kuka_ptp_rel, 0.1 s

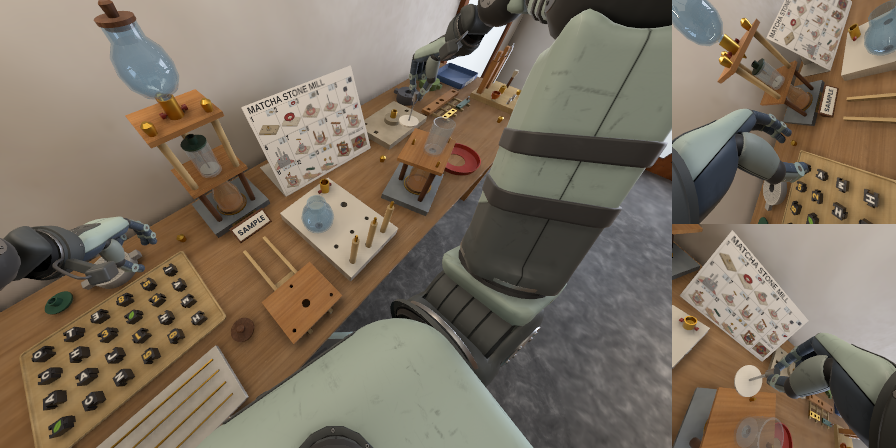R joints 160 12 -54 88 -47 -34 -12, 470 -478 357, 0 0 -100, 100 -2 0, 1, tips 13 29 104, 14 49 105, 5 38 52, -8 36 47. L joints 143 52 62 128 59 -5 -34, 443 169 260, -1 0 -100, -92 39 0, 40, tips 13 -13 104, 20 -66 105, 5 -66 105, -9 -34 56. Torso joints 689. Base. Head -32 57. Camera 113 -37 629, 46 -28 -84, -52 -85 0

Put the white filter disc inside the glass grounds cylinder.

R: PTP_REL {A1 0.87, A2 2.38, A3 -1.13, A4 -2.96, A5 0.22, A6 -2.14, A7 0.47}
R: GRIP(0.1)
L: GRIP(40.2)
